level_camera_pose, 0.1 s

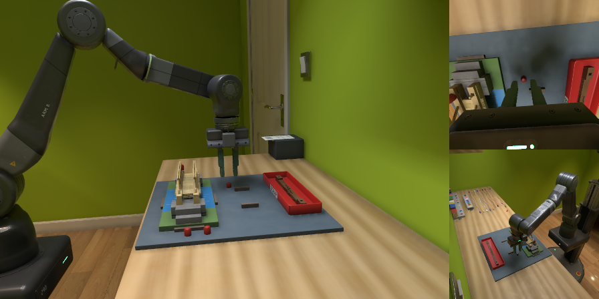R 1 244 859, 0 100 0, 99 0 11, 25. Base. Camera 1148, -1 21 98, 100 4 0
R500561465500600500599500511025 B500500500

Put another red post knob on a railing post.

R500562465500600500599500511025
